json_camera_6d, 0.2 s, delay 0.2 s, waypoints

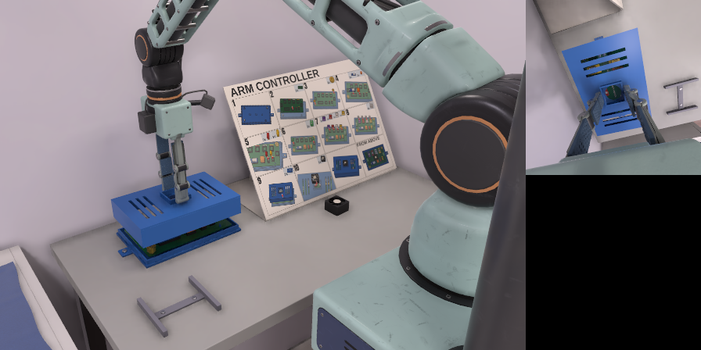R -176 23 1040, 2 90 44, 58 34 -73, 46. Base. Camera 598, -1 -89 -45
{"arm": {"position": [-0.176, 0.023, 1.040], "rotation": [0.811, -0.272, 0.518, 0.585, 0.344, -0.735], "gripper": 0.046}, "base": [0.000, 0.000, 0.000]}

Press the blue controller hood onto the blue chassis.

{"arm": {"position": [-0.177, 0.040, 1.052], "rotation": [0.806, -0.271, 0.526, 0.592, 0.356, -0.723], "gripper": 0.036}, "base": [0.000, 0.000, 0.000]}
